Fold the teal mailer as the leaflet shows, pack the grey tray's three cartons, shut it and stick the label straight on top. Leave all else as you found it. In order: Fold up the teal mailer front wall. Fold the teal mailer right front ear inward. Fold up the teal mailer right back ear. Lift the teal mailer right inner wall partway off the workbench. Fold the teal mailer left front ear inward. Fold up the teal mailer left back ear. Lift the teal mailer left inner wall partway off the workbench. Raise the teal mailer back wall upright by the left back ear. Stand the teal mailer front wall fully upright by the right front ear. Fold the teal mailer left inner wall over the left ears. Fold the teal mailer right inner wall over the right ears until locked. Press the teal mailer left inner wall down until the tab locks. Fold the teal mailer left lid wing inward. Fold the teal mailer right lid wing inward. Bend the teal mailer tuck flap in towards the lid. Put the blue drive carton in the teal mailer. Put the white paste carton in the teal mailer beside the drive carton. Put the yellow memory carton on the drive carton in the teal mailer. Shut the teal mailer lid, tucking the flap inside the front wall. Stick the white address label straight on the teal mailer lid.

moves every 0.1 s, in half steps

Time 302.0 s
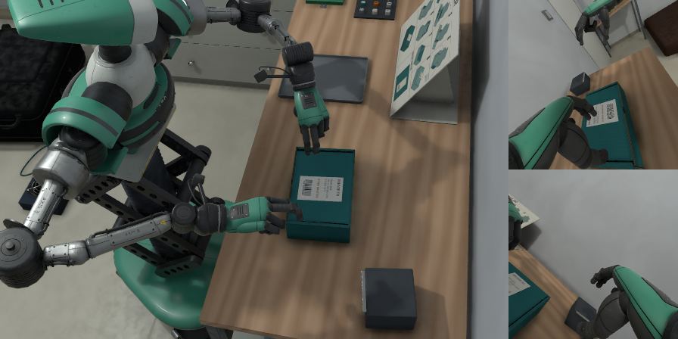C552 R487765414563578504578437506073t515503624i523591626m506591625r490540566l479539560e359731381 L504781485503600492481508598062t515491624i524415625m506414626r490460566l478461560e471758589

L508472599491474498500
L508472601491476498500
L508472601491476498500
L508474593493478498500
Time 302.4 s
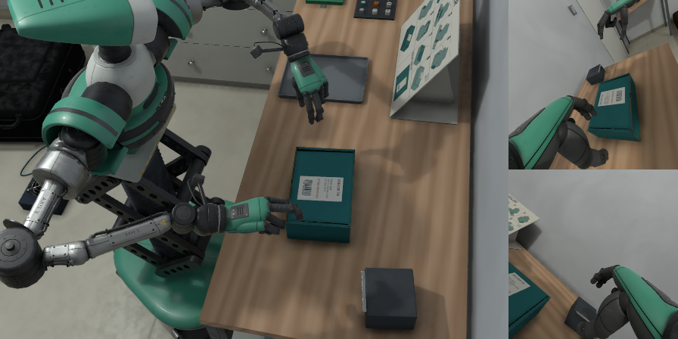C552 R487765414563578504578437506073t515503624i523591626m506591625r490540566l479539560e359731381 L506775508507599485461517591062t515491624i524415625m506414626r490460566l478461560e459751609

L505484559496486499500
hold
hold
L501500498
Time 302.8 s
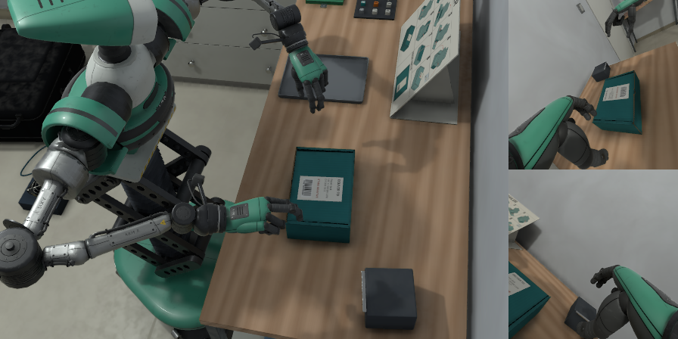C552 R487766414563578504578437506073t515503624i523591626m506591625r490540566l479539560e359731381 L507774513508598484458518589062t515492624i524415625m506414626r490460566l478461560e453747615

hold
hold
hold
hold
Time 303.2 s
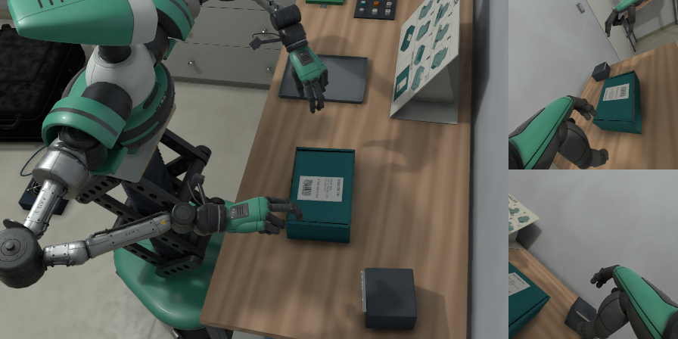C552 R487765414563578504578437506073t515503624i523591626m506591625r490540566l479539560e359731381 L507774513508598484458518589062t515492624i524415625m506414626r490460566l478461560e453747615

hold
hold
hold
hold
